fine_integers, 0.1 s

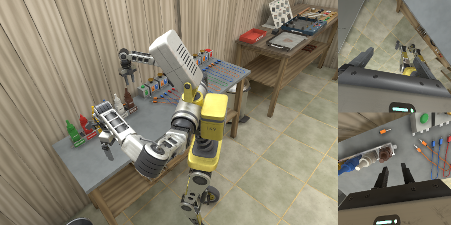R 554 -320 251, 1 -1 -100, -56 -83 0, 36. L 303 318 360, 0 0 -100, 0 -100 0, 110. Base. Camera -165 851 1095, 28 -71 -65, -95 -29 -9
55392,-32048,25141,29989,-9197,169,3580,30264,31782,36016,31403,-1,-14,11000,0,0,0

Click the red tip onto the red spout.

51182,-34930,23413,29290,-11334,-1,3580,30254,31710,36077,31417,-3,-4,11000,-2,-1,-3
